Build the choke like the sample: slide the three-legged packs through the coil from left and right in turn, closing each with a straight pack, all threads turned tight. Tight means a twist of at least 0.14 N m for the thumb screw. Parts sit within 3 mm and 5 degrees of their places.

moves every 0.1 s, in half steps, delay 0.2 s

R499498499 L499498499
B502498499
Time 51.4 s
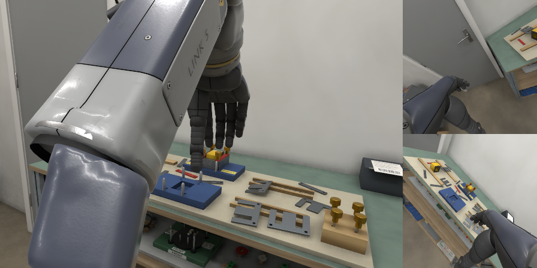C513 R502528344499600500522500598096t515488623i521606624m504606625r487607622l472604602e483531266 L304514427500600500478500402096t515512623i521394624m504394625r487393622l472396602e267517357

B508494496
L501500499 B516487491
B525480487
R509506503 B532474483
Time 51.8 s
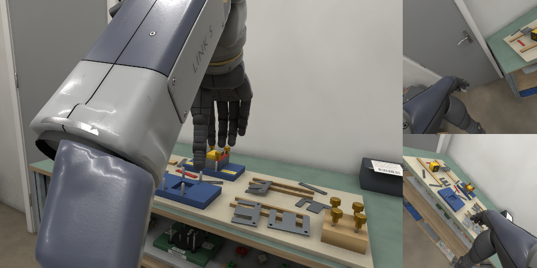C513 R503527344500600500523500597096t515488623i521606624m504606625r487607622l472604602e484531267 L307513429500600500477500403096t515512623i521394624m504394625r487393622l472396602e269517358

B537470480
B542465477
B546462475
B549460474
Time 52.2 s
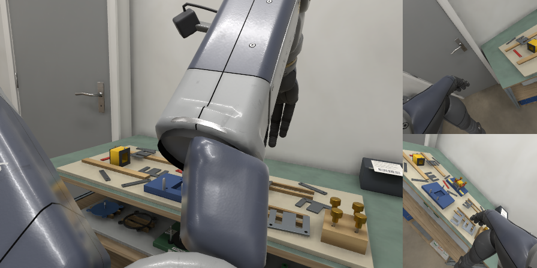C513 R523528348499600500528500596096t515488623i521606624m504606625r487607622l472604602e497531271 L331514445500600500472500404096t515512623i521394624m504394625r487393622l472396602e287517374

B550459473
B550458473
B549459473
B547461474
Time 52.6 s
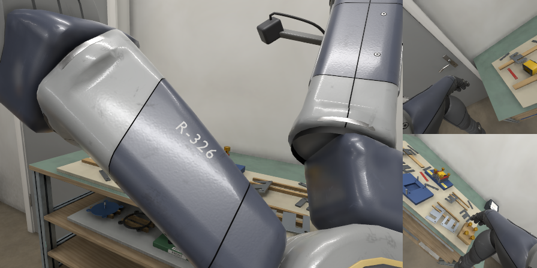C513 R551528352499600500536500593096t515488623i521606624m504606625r487607622l472604602e519531278 L368514464500600500464500407096t515512623i521394624m504394625r487393622l472396602e317517397

B544464476
B539468479
B533473482
B527478486
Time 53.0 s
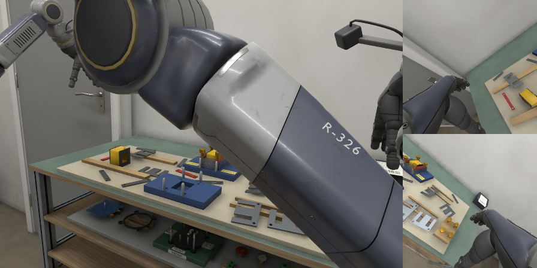C513 R578528354499600500543500590096t515488623i521606624m504606625r487607622l472604602e540531282 L405514479500600500457500410096t515512623i521394624m504394625r487393622l472396602e349517417

B520484490
B512491493
hold
hold
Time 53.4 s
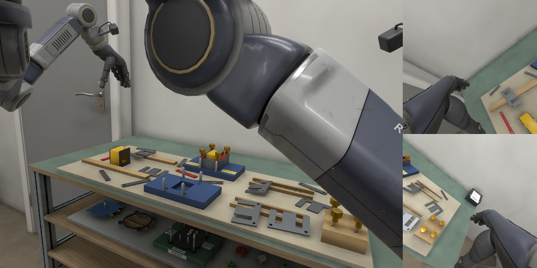C513 R593528354499600500547500588096t515488623i521606624m504606625r487607622l472604602e553531283 L424513486499600500453500412096t515512623i521394624m504394625r487393622l472396602e368517427

hold
hold
hold
hold
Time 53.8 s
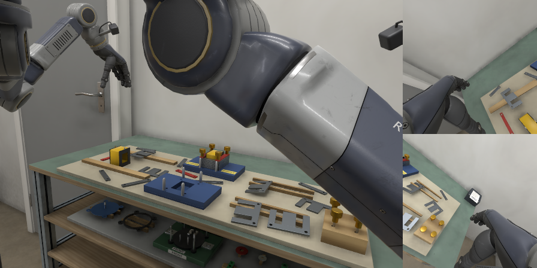C513 R592527353500600500547500588096t515488623i521606624m504606625r487607622l472604602e554531283 L423513486500600500453500412096t515512623i521394624m504394625r487393622l472396602e370517428

hold
hold
hold
E510504
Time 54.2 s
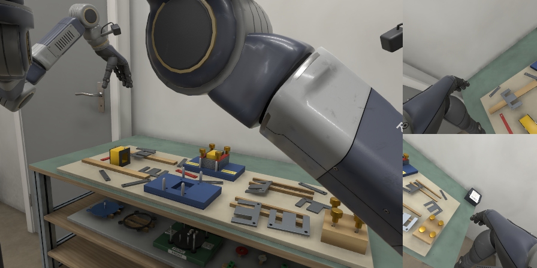C513 R593528353499600500547500588096t515488623i521606624m504606625r487607622l472604602e554531284 L424514486500600500453500412096t515512623i521394624m504394625r487393622l472396602e370517428

E535514
E567527
E593537
E602540
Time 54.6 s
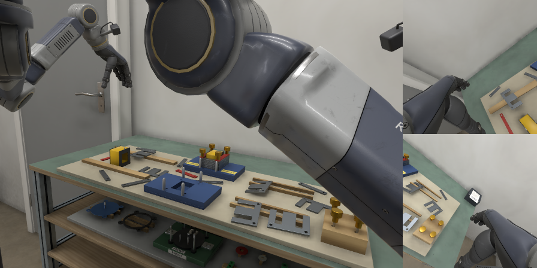C513 R592528353499600500547500588096t515488623i521606624m504606625r487607622l472604602e554531284 L424514486500600500453500412096t515512623i521394624m504394625r487393622l472396602e370517428

E591535
E561524
hold
hold
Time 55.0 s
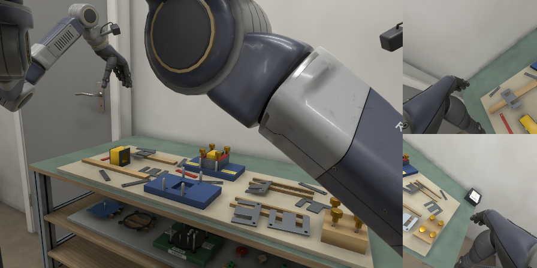C513 R592528353499600500547500588096t515488623i521606624m504606625r487607622l472604602e554531284 L424514486500600500453500412096t515512623i521394624m504394625r487393622l472396602e370517428

hold
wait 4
Ri499500500m500496500
Ri497500500m500476497r500484501l500495502
Ri496500500m501450480r500456492l502471507
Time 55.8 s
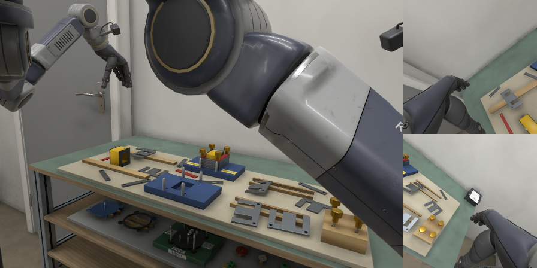C513 R592528353499600500547500588096t515488623i521606624m504606625r487607622l472604602e554531284 L424514486500600500453500412096t515512623i521394624m504394625r487393622l472396602e370517428

Ri495500500m502446456r502439465l506443491
Rm502468457r503454448l507443463
Rm501489475l504469455
Rl500493469
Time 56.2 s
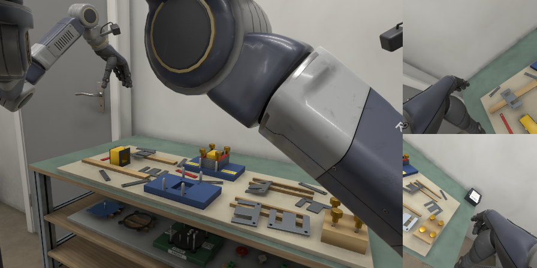C513 R592528353499600500547500588077t515488623i517605624m505555603r488559610l474570608e554531284 L424514486500600500453500412096t515512623i521394624m504394625r487393622l472396602e370517428

Rm500499495l500500490
Rr500501496l501501495
Rr500501496
Rr500500498l501500498
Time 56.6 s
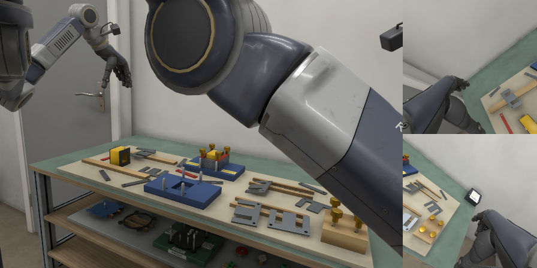C513 R592528353499600500547500588072t515488623i515605624m506544577r490539570l478538562e554531284 L424514486500600500453500412096t515512623i521394624m504394625r487393622l472396602e370517428

Rr500500499
hold
hold
Rl500501500
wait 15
Li501500500r500511501l500502501
Li502500500m501500500r500542494l502524507
Li502500500m502500500r502563467l506554496
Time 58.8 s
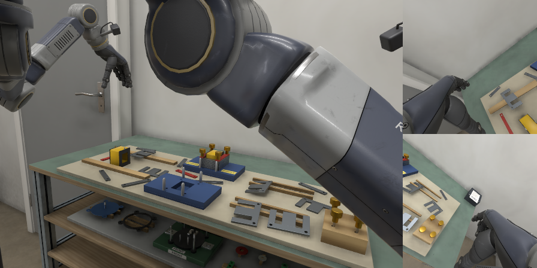C513 R592528353499600500547500588072t515488623i515605624m506544574r490540566l479539559e554531284 L424514486500600500453500412096t515512623i521394624m504394625r487393622l472396602e370517428

Lr503549448l507560468
Ll505537455
Lr501503481l501510466
Ll500500486
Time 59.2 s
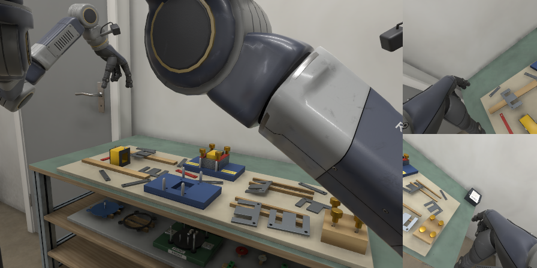C513 R592528353499600500547500588072t515488623i515605624m506544574r490540566l479539559e554531284 L424514486500600500453500412096t515512623i523395624m506394625r489457589l477452596e370517428

Lr500500498l500498495
Lr500499496l500499497
R498500501t500505502i500489502 L501502497t500495501i500509501m500506500
R498504508500496500500t500512502i500483502 L502510492t500488501i500513501m500512500
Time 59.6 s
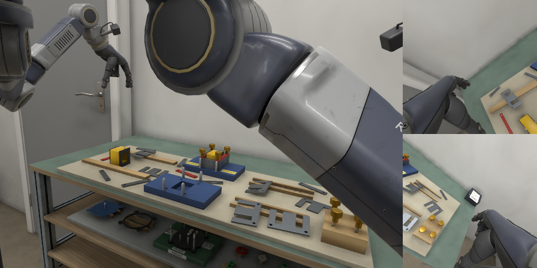C513 R592528353499600500547500588072t515488623i515605624m506544574r490540566l479539559e554531284 L424514486500600500453500412096t515512623i523394624m506394625r490460570l479462562e370517428

R496510522500488500500t500511501 L504522482t500492501i501506500m500512500r500500499
R492516540500480500500t500512500i500496500 L509540470500498500500t500494500i501504500m500505500
R490524558500474500500t499500500i500499500 L514558458i500502500
R488534576500466500500t500511501i501486500m500500498r500500498l500500499 L518576445500496500500t500491501i500506501m500503500r500500498l501500498
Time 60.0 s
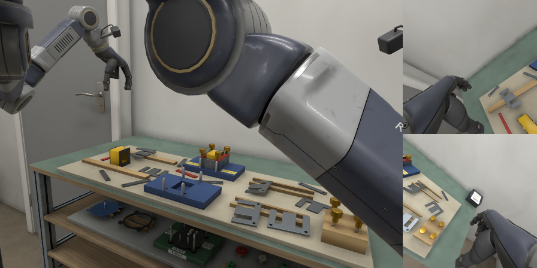C513 R592529356499600500543500590054t515498625i515590626m506544574r490540566l479539559e554531285 L425516485500600500453500412083t515503624i523406625m506405625r490459567l478461560e370519427

R486538589502460499500t500503500i500499500m500499500r499500500l500499500 L520588435500496500500t500498500i500501500m500501500r500500499l501500499e500574445
R486540593502458499500t501512500i501492500m500500499r500500499l500500499 L522594434500496500500m500501500e502576436
R486540593502456499500t500498499i500507499m500500501r500500501l500500501 L521590437500496500500r500500501l500500501e510572434
R484540594502456499500 L518574445e513562439
